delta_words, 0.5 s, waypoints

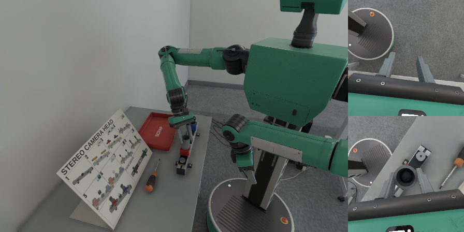R 51 596 731, 21 90 -38, -86 -1 -50, 44. L 278 559 483, 40 91 -12, -28 0 -96, 45. Base. Camera 744, 0 54 84, 100 1 0

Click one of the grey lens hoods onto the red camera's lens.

R down 8 near 1 close 10 L right 0 B500500500
